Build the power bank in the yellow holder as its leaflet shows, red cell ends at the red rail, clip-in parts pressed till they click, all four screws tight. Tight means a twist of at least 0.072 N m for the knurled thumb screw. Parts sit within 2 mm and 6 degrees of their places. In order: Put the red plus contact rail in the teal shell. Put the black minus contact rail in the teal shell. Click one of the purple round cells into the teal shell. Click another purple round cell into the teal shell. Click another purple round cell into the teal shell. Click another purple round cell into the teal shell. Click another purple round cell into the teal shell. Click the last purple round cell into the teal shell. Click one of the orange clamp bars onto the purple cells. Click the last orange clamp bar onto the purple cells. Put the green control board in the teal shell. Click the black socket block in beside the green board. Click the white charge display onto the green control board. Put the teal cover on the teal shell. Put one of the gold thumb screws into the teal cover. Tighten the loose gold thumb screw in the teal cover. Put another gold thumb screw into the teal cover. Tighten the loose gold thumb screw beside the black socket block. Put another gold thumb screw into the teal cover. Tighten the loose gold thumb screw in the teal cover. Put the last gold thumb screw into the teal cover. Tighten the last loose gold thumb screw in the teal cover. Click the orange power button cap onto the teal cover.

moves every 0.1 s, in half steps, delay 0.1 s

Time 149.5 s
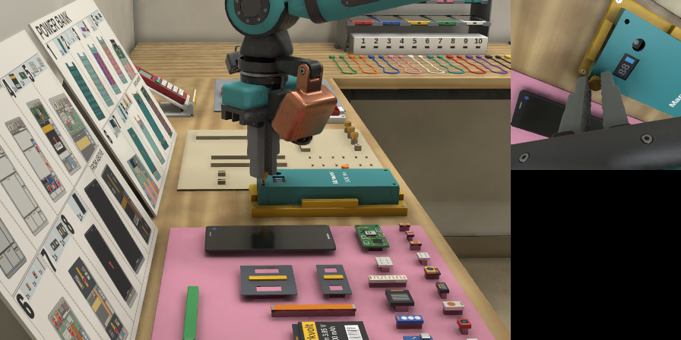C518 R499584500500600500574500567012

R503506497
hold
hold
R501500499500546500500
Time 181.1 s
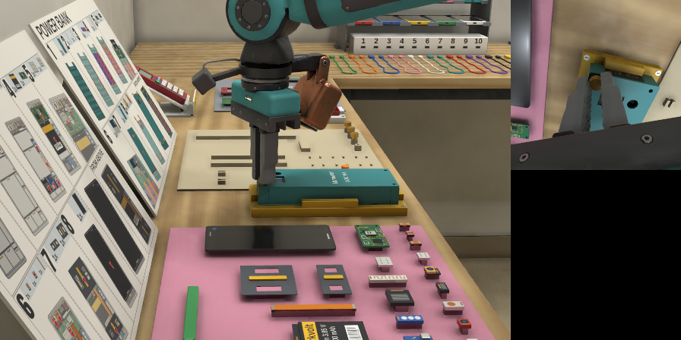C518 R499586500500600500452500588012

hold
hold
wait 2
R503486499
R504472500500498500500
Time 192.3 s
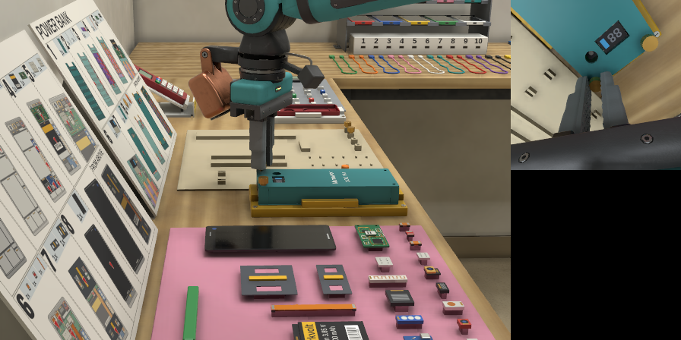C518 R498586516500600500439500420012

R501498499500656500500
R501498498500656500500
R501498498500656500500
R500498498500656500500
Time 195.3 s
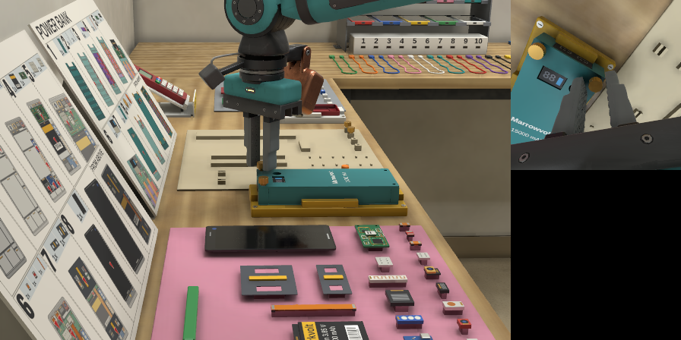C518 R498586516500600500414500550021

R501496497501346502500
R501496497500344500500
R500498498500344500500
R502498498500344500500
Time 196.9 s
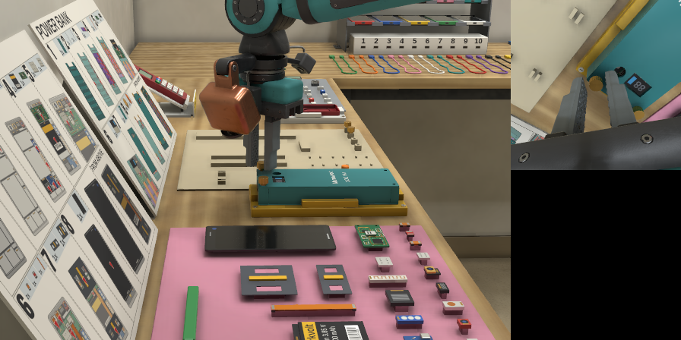C518 R498586516500600500592500461021

R502496499500344500500
R502498498500344500500
R502498498500358500500
R500496498500400500500
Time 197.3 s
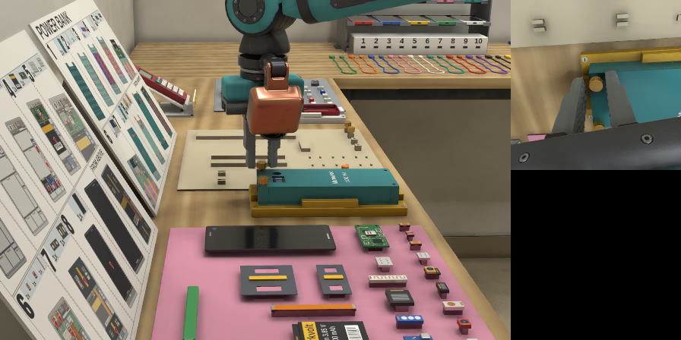C518 R498586516500600500592500540021

R501496498500444500479
hold
hold
hold
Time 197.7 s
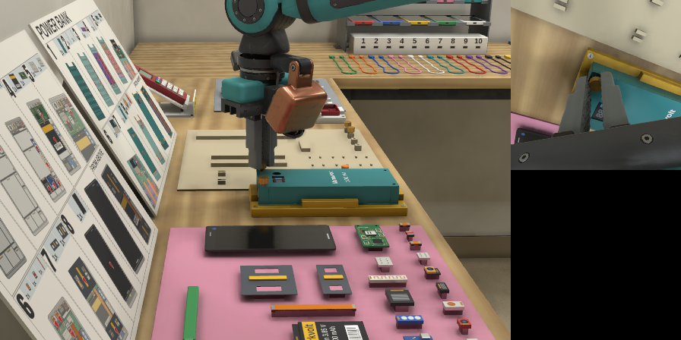C518 R498586516500600500579500561012

R502498497502514501500
R502498497502554501500
R502498497500598500500
R501498498500630500500
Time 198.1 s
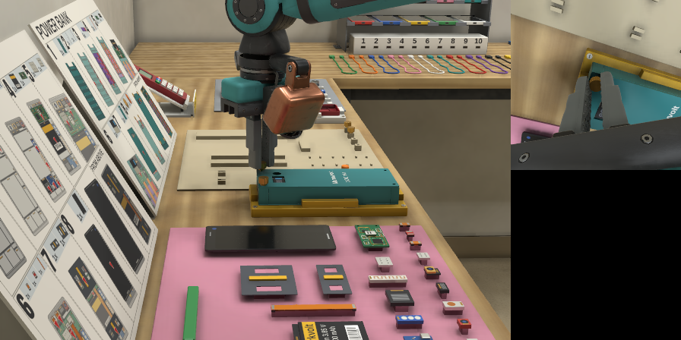C518 R498586516500600500593500536012

R501498498500646500500
R501498498500652500500
R500498498500654500500
R502498498500654500500
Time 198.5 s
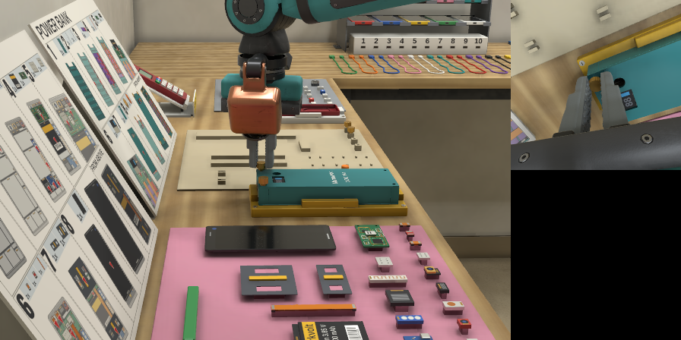C518 R498586516500600500595500468012

R501498497500654500500
R502496499500656500500
R501496499500656500500
R501496498500656500500
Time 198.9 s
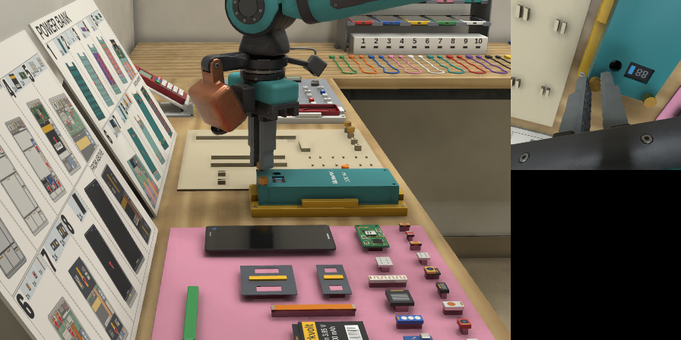C518 R498586516500600500541500409012

R501496498500654500500
R500496498500654500500
R500496498500654500500
R502496498500656500500
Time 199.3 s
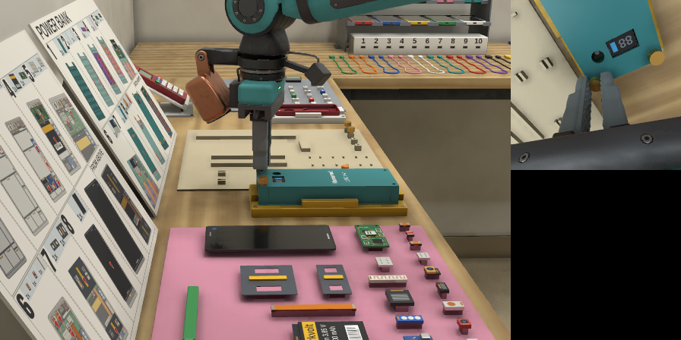C518 R498586516500600500453500412012

R502496499500656500500
R502496499500656500500
R501496499500654500500
R501496498500654500500
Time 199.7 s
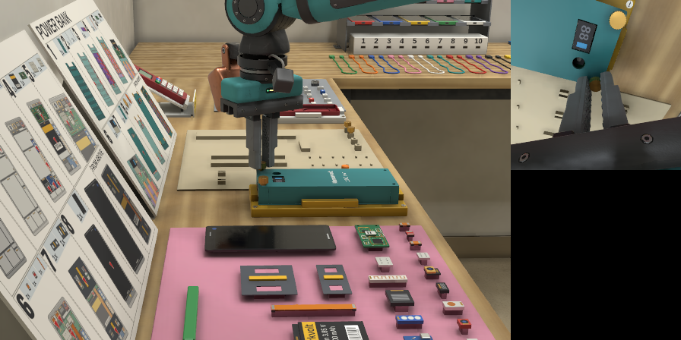C518 R498586516500600500406500465012

R501496498500654500500
R502496498500654500500
R502496498500656500500
R501496498500656500500
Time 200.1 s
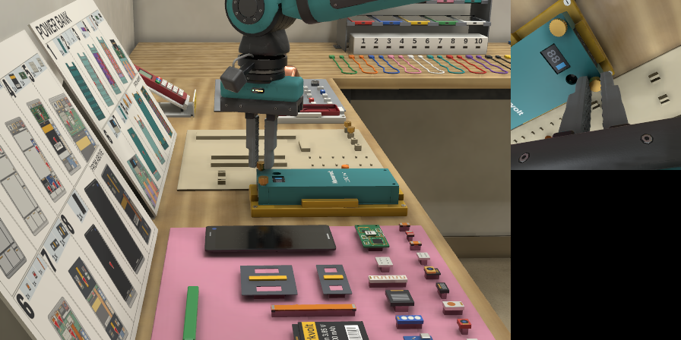C518 R498586516500600500415500553012

R501496497500656500500
R502496499500654500500
R501496498500652500500
R501496498500618500500
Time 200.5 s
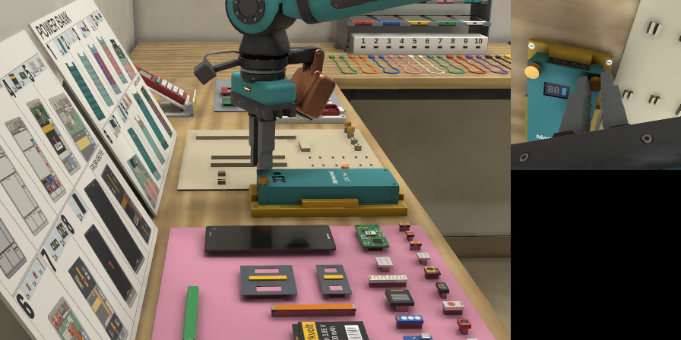C518 R498586516500600500471500596012

R501496498500574500500
hold
R502496498
hold
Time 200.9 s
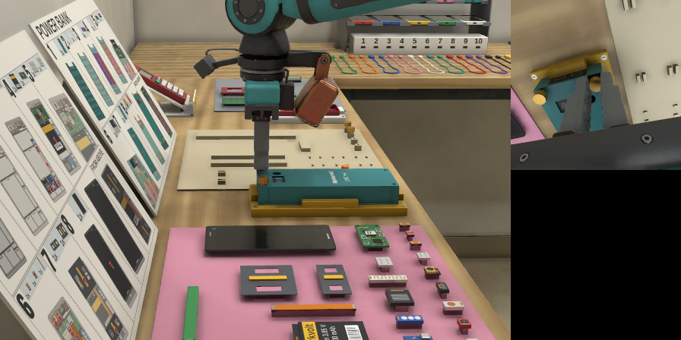C518 R498586516500600500502500600012

hold
R502496498500500500510
R502496498500500500509
hold
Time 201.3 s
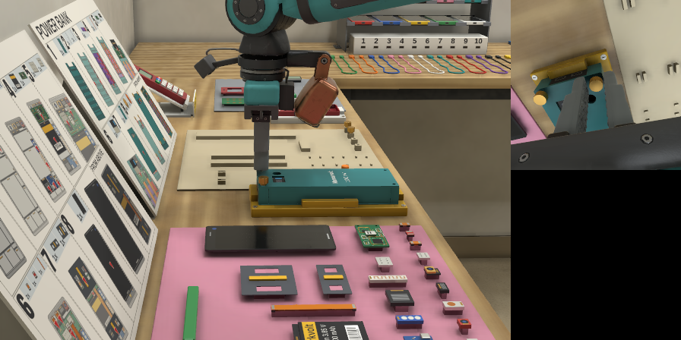C518 R498586516500600500503500600021

hold
R502498498500496500500
R502498498500464500500
R502498498500418500500
R500496498500380500500
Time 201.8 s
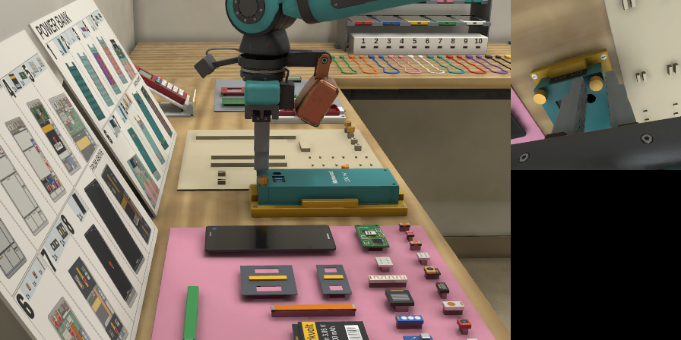C518 R498586516500600500488500599021

R500496498500358500500
R501496498500350500500
R502498496502346501500
R502498497502344501500
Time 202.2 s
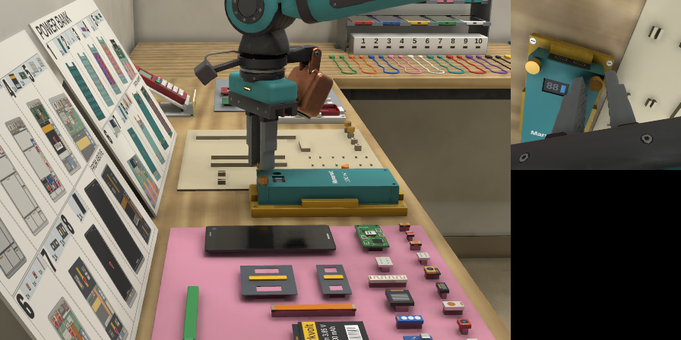C518 R498586516500600500430500571021

R503498497501344502500
R502496499500346500500
R501496498500346500500
R500496498500346500500
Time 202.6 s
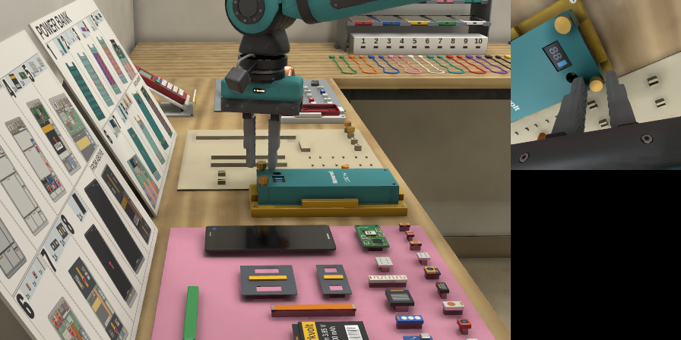C518 R498586516500600500400500498021

R500498498500346502500
R501498498499344502500
R503498499499344502500
R503496497501344501500
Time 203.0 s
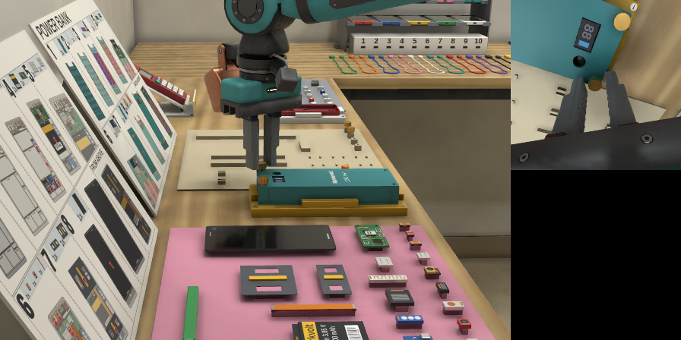C518 R498586516500600500433500425021

R503496498501346502500
R501496497501346502500
R502498498500346500500
R500498498500346500500
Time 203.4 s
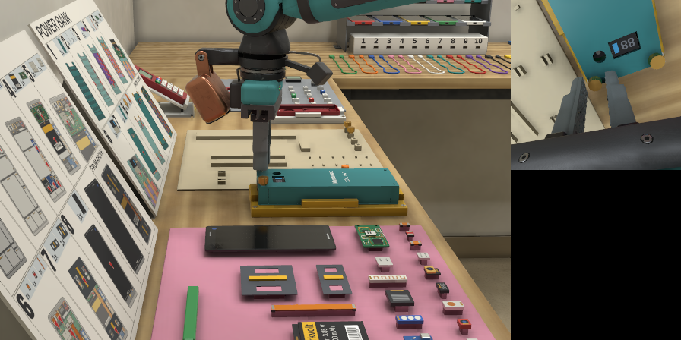C518 R498586516500600500509500400021

R502498498500346500500
R501496498500344500500
R501496498500344500500
R501496499500344500500
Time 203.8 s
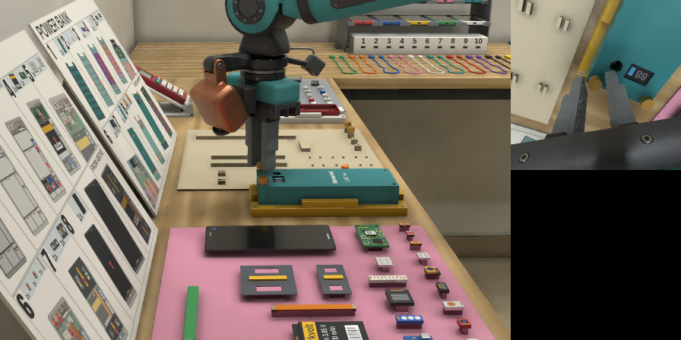C518 R498586516500600500585500447021

R502498499500346500500
R502498499500346500500
R502498498500346500500
R502498498500366500500
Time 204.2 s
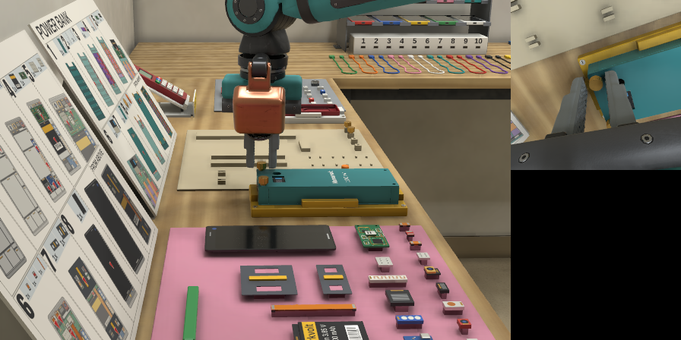C518 R498586516500600500599500515021

R500496498502408500500
R501496498502452501479
hold
R502498497500494500500
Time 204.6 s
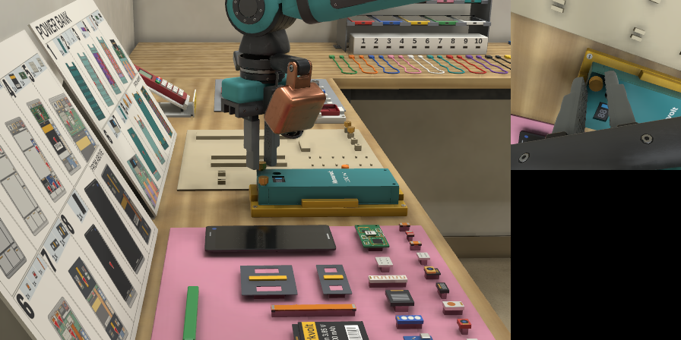C518 R498586516500600500580500560013

hold
R502496497500520500500
R502496497500564500500
R501496498500606500500
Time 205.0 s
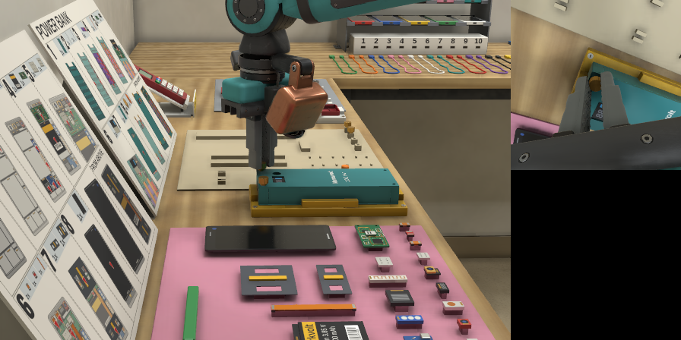C518 R498586516500600500582500558012

R501496498500636500500
R501496498500648500500
R500496498500652500500
R502496498500654500500
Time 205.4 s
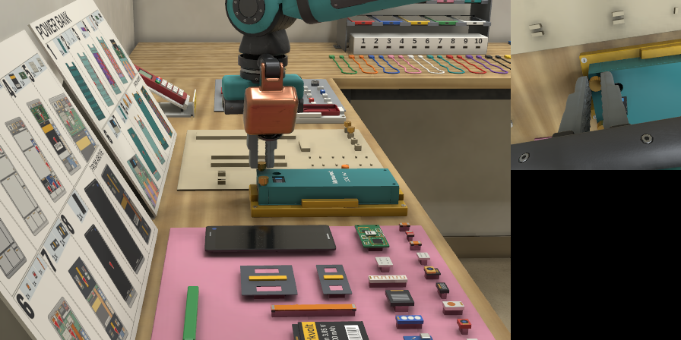C518 R498586516500600500600500493012

R502496498500654500500
R501496497500654500500
R501496497500654500500
R501496499500656500500
